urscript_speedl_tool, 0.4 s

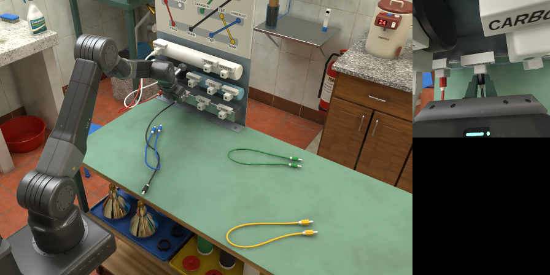R -111 897 1455, 19 86 48, 80 14 -58, 15. Base. Camera 979, 1 60 80, 100 -2 0

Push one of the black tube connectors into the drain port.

speedl(in_tool([0.004, -0.001, 0.001, -0.01, 0.02, -0.01]), a=5)
rq_move(254)
set_base([0.000, 0.000, 0.000])
